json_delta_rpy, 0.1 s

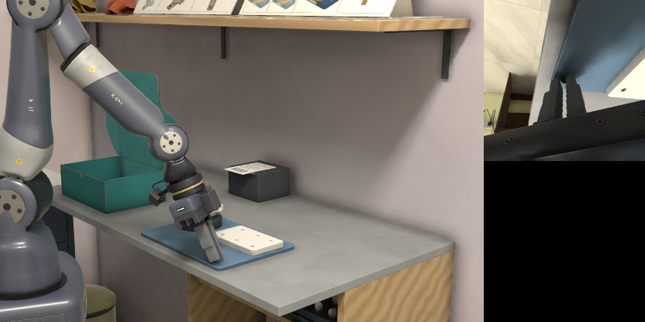R 406 -141 26, 32 -24 -92, 59 81 -1, 8. Camera 72 -1333 480, 30 93 -22, 95 -31 0

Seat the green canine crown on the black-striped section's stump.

{"arm": {"position": {"x": 0.0, "y": 1.0, "z": 4.6}, "grip": 0.05}}
